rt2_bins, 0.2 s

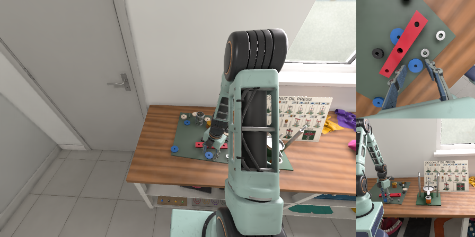R 421 -20 32, 0 0 -100, -65 -76 0, 59. Base. Camera 1 139 737, 70 4 -71, 6 -100 0

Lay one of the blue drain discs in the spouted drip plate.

0 128 128 127 128 128 128 145 128 128 128
